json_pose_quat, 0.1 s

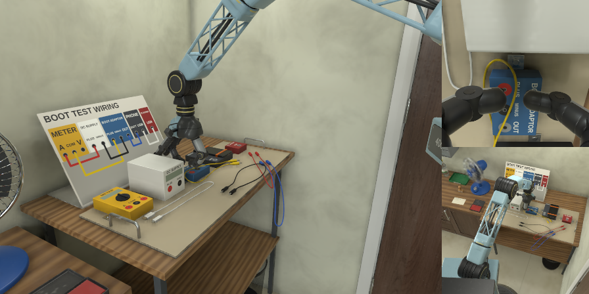R 807 -296 67, 1 -1 -100, 95 -30 2, 17, tips 0 -22 157, 30 121 160, 0 19 160, -30 121 160. Base. Camera 449 605 452, 24 -92 -32, -97 -26 0
{"arm": {"position": [0.807, -0.296, 0.067], "rotation": [0.008, 0.805, 0.593, 0.002], "gripper": 0.017, "thumb": [0.000, -0.022, 0.157], "index": [0.030, 0.121, 0.160], "middle": [0.000, 0.019, 0.160], "ring": [-0.030, 0.121, 0.160]}, "base": [0.000, 0.000, 0.000]}

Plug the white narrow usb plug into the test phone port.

{"arm": {"position": [0.807, -0.297, 0.064], "thumb": [0.000, -0.021, 0.157], "index": [0.030, 0.125, 0.156], "ring": [-0.030, 0.125, 0.156]}}
